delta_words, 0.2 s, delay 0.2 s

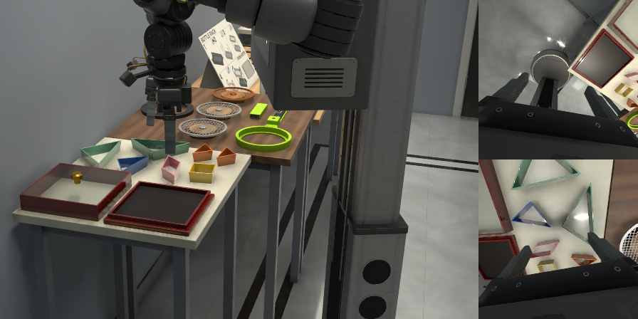R -222 678 1902, -10 99 -6, 12 8 99, 110. L -132 536 1376, 0 100 0, -10 0 99, 110. Camera 821, 1 39 92, 100 -2 0

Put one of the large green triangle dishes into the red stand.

R left 28 down 16 near 17 tipaway 4 ccw 33 tipleft 2 L right 0
